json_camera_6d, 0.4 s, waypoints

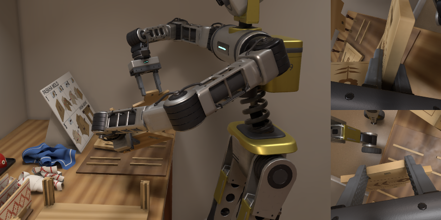R -52 -70 1550, 27 96 -8, -88 21 -42, 55. L -99 96 1375, 38 27 89, 18 92 -36, 11. Base. Camera 1388, 0 -96 -27
{"right": {"position": [-0.052, -0.070, 1.550], "rotation": [0.385, -0.179, -0.905, -0.883, 0.213, -0.418], "gripper": 0.055}, "left": {"position": [-0.099, 0.096, 1.375], "rotation": [0.909, -0.297, -0.294, 0.183, 0.915, -0.358], "gripper": 0.011}, "base": [0.000, 0.000, 0.000]}

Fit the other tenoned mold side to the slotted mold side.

{"right": {"position": [-0.047, -0.088, 1.519], "rotation": [0.424, -0.449, -0.787, -0.823, 0.172, -0.541], "gripper": 0.044}, "left": {"position": [-0.094, 0.098, 1.406], "rotation": [0.899, -0.205, -0.387, 0.075, 0.942, -0.326], "gripper": 0.000}, "base": [0.000, 0.000, 0.000]}
